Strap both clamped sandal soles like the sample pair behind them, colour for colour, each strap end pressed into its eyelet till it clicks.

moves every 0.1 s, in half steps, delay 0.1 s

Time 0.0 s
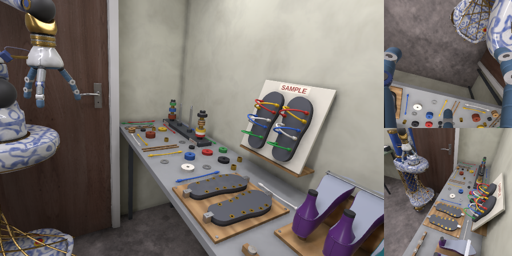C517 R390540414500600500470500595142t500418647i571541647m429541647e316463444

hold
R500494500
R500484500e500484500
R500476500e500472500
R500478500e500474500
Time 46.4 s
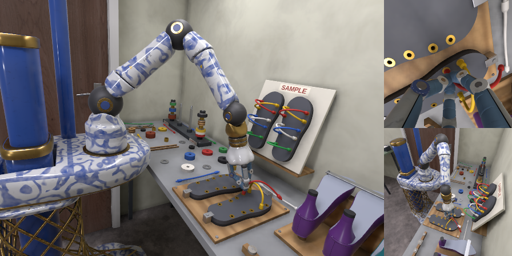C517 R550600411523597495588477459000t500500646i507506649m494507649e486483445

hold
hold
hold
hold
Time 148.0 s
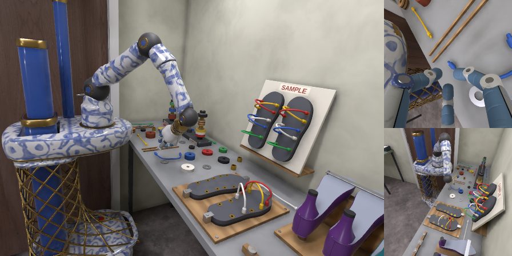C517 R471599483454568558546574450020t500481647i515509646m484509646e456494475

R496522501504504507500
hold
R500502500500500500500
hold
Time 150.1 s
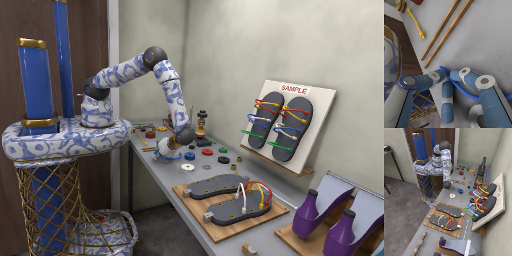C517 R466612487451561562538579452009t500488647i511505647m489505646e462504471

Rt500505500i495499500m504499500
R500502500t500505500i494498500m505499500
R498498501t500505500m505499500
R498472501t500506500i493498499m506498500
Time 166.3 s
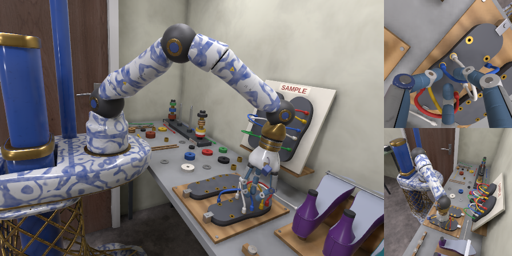C517 R552592390487599497436494576020t500482647i516509647m485509646e489492400

R482478507495558497500
R484480505493558498500i499500500
R484484505495558497500i499499500
R484486505495556497500
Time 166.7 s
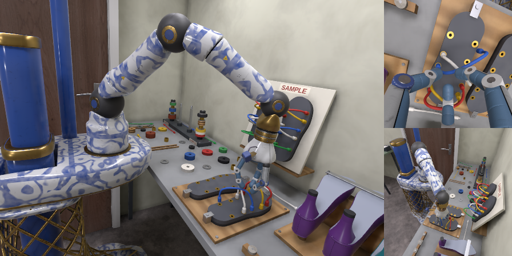C517 R549588391489599497472500596022t500482646i517511647m484509646e485486404

R485486504495556497500i499499500
R485486504496556498500
R484488505496558498500
R484490505495558497500
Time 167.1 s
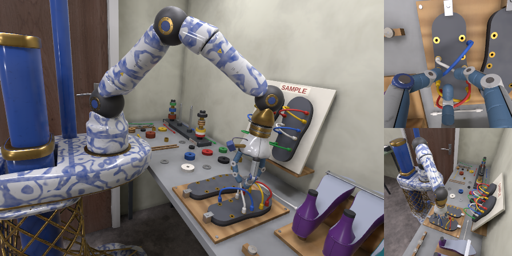C517 R545585392491600498513503599021t500482646i516509646m484509646e483482408

R484492505495558497500
R484492505497556497500
R484494505497556497500
R483496504497558497500
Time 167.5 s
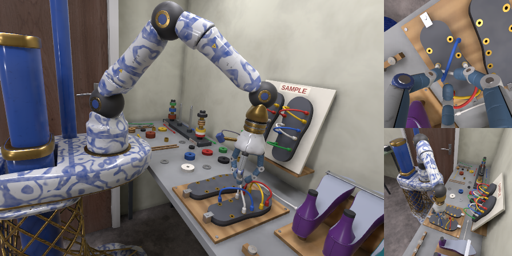C517 R542583393492600498552506585021t500482646i516509646m484509646e480478412

R481500505496558498500
R481502505497558497500
R481504505497556497500
R479506506497556497500
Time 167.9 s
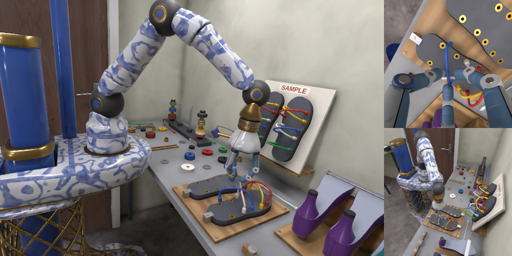C517 R538583394494600498582506557021t500482646i516509646m484509646e477475415

R478510508497558497500
R478514508497558497500
R477518506497556497500
R478520508497556497500
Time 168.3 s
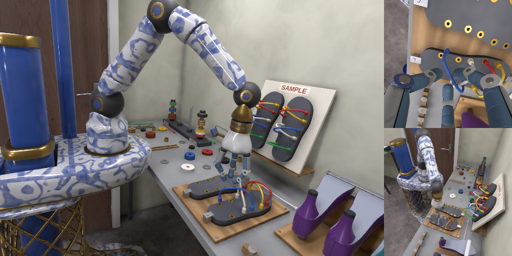C517 R534585396496600499598505518021t500482646i516509646m484509646e476473418

R479522506499554498500
R484524505500550497500
R485528504500540497500
R490530503499528498500
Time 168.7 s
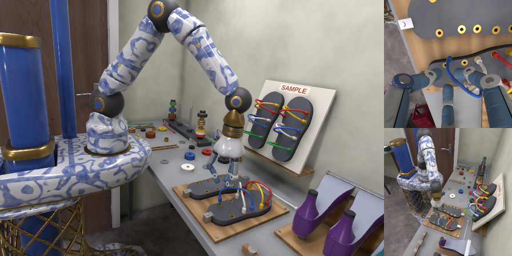C517 R530590397497600499598503480021t500482646i516509646m484509646e475473421

R494522502500516500500
hold
hold
R500500500
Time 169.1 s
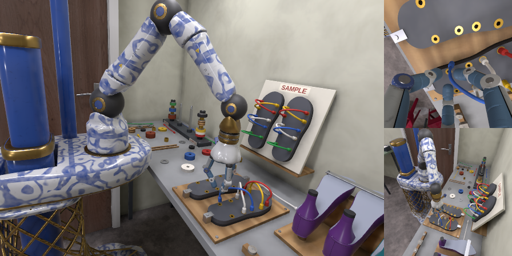C517 R528594398497600499594502466021t500482646i516509646m484509646e477474421

hold
R500508500
R503518500
R504526502
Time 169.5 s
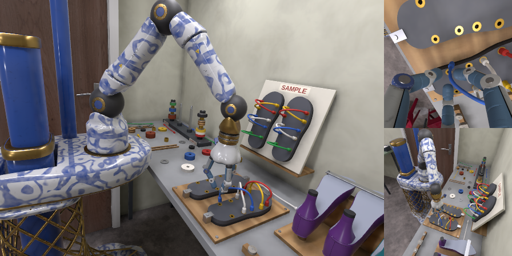C517 R528595398498600499594502466021t500482646i516509646m484509646e477474421

R505528503499498498500
R503528503
R501524502
R500514500
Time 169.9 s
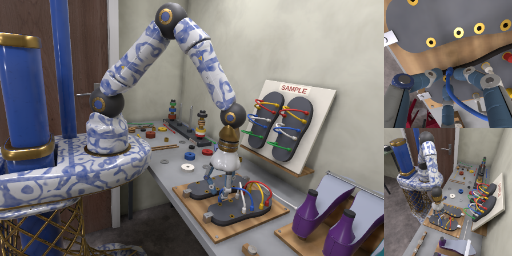C517 R529601398498600499594501467021t500482646i516509646m484509646e481477421

R500506500
hold
hold
Rt500504500i497498500m503498500
Rt500505500i496497500m504498500
